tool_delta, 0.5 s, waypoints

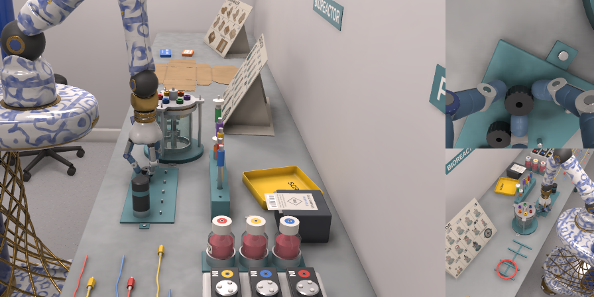R -194 645 1278, 0 100 0, 100 0 -2, 29, tips 0 -23 146, 19 11 146, -19 11 146. Base. Camera 668, 1 41 91, 100 -3 0

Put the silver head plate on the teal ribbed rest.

R501500482500500498506t500498500i503502500m497502500 B500500500
